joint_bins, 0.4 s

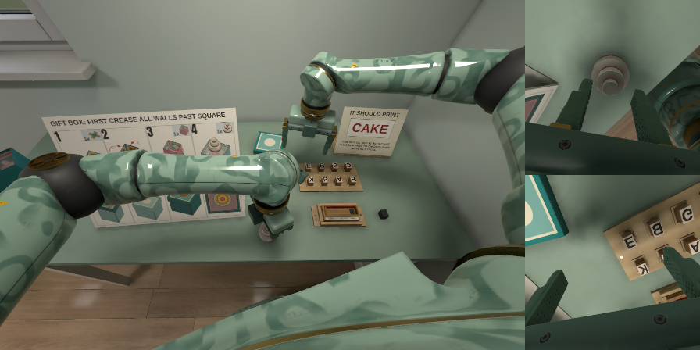R joints 98 51 -103 100 -120 92 -126, 494 -271 913, 0 0 -100, -53 -85 0, 110. L joints 83 -5 -98 99 107 -103 57, 314 -97 871, -1 0 -100, -99 -15 1, 46. Torso joints 315. Base. Head -18 54. Camera 144 -23 1341, 55 -18 -81, -31 -95 0

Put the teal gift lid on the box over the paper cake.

111 64 131 43 138 117 109 255 122 128 125 123 120 132 123 105 128 128 128 128 128 128
